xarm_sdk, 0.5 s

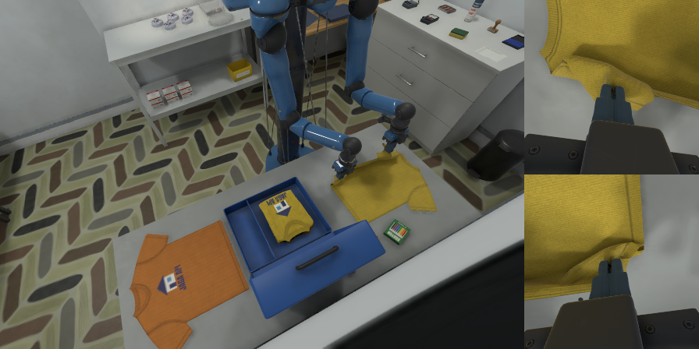R 469 -88 837, -2 0 -100, -5 -100 0, 3. L 490 183 879, 9 0 -100, -5 -100 -1, 3. Base. Camera 874 -653 1823, -51 21 -83, 48 87 -8
right.set_servo_cartesian([469.2, -87.6, 836.7, 179.8, 1.3, -3.1])
right.set_gripper_position(27)
left.set_servo_cartesian([489.5, 183.2, 879.4, -179.6, -5.4, -3.1])
left.set_gripper_position(30)
base.move(0.0, 0.0, 0.0)

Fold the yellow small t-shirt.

right.set_servo_cartesian([490.9, -89.2, 830.1, 180.1, 10.6, -3.0])
right.set_gripper_position(2)
left.set_servo_cartesian([534.0, 181.5, 861.7, -179.6, 0.0, -3.1])
left.set_gripper_position(11)
base.move(0.0, 0.1, 0.0)
